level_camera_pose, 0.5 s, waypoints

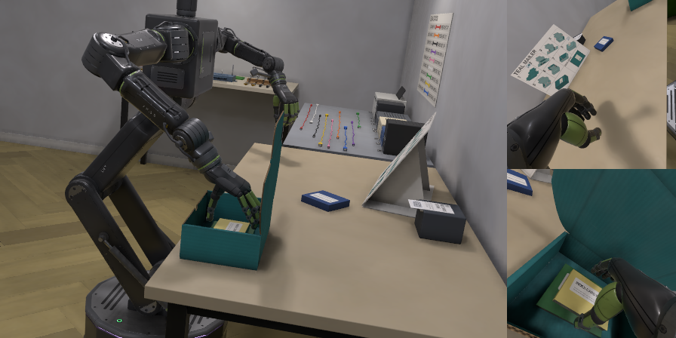R 2 476 1310, 4 100 3, 99 -4 -13, 93, tips 15 -7 124, 21 100 125, 4 101 125, -13 102 122, -28 99 105. L 145 387 2181, 0 100 1, -58 -1 81, 24, tips 15 -27 124, 21 -67 126, 3 -67 126, -13 -67 122, -28 -70 109. Base. Camera 1293, 3 26 97, 99 -11 0
R501619578504600503599496487093t500500500i500500500m500500500r500500500l500500500 L536597795500600501442499581024t500500500i500500500m500500500r500500500l500500500 B500500500

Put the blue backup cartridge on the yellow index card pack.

R491575589504600503598497483096t500484493i500516492m500515494r500515494l500515490 L536597796500600501442499581025
